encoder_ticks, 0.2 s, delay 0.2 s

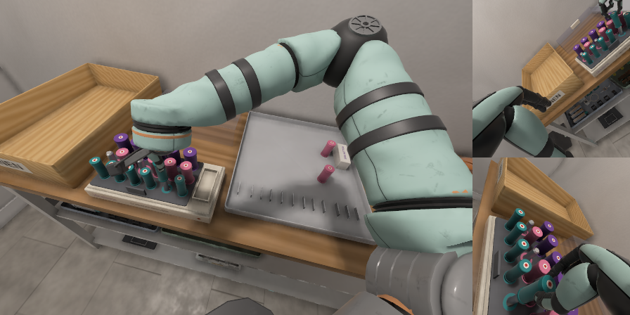R joints 117 50 -93 118 -139 83 -110, 496 -29 959, 0 0 -100, 99 13 0, 11, tips 13 24 104, 13 56 105, 6 37 53. L joints -24 102 57 99 141 -87 11, 439 432 1094, 0 0 -100, -87 50 0, 81, tips 13 10 103, 18 -89 104, 3 -90 105. Torso joints 182. Base. Head -27 37. Camera 176 -38 1299, 58 -36 -73, -44 -89 9
3379,2616,989,3391,472,2992,796,11,13,24,104,13,56,105,6,37,53,1780,3208,2699,3176,3657,1057,2169,81,13,10,103,18,-89,104,3,-90,105,182,0,0,2048,1740,2466

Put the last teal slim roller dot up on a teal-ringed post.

3339,2594,963,3393,413,2977,839,0,14,33,102,15,47,103,6,37,53,1780,3208,2699,3175,3657,1057,2169,81,13,10,103,18,-89,104,3,-90,105,182,0,0,2048,1741,2467
